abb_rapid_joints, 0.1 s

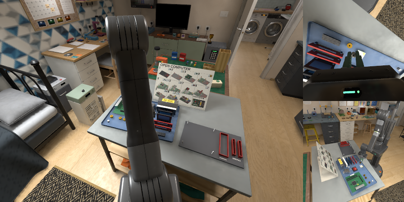R joints -12 40 106 1 33 -1, 461 21 84, 0 1 -100, -21 98 1, 12. Torso joints 474. Base. Camera -84 -2 744, 76 -2 -65, -3 -100 0
MoveAbsJ [-12.0,39.9,106.5,0.9,33.3,-0.7], vmax, fine, tool0;
g_MoveTo 12.3;
Set_torso [473.9];
Set_base [0.0,0.0,0.0];

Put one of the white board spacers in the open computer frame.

MoveAbsJ [-4.0,38.8,110.7,0.3,30.5,-8.1], vmax, fine, tool0;
g_MoveTo 0.4;
Set_base [0.2,0.2,0.0];
